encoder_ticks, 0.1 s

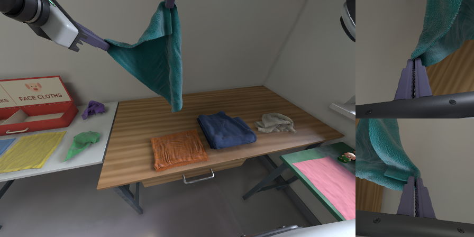R joints 123 21 -78 73 72 -83 -43, 642 -96 1395, 82 8 -56, 56 5 83, 4. L joints 140 39 -120 97 91 -40 0, 640 128 1291, 80 -32 -51, -59 -55 -58, 3. Torso joints 393. Base. Head -12 42. Camera 152 -18 1369, 73 -15 -67, -21 -98 0
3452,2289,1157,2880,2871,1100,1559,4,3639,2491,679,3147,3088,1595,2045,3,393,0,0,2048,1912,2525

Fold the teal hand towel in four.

3441,2312,1152,2914,2860,1099,1579,1,3657,2456,704,3083,3148,1511,1918,6,393,0,0,2048,1914,2524
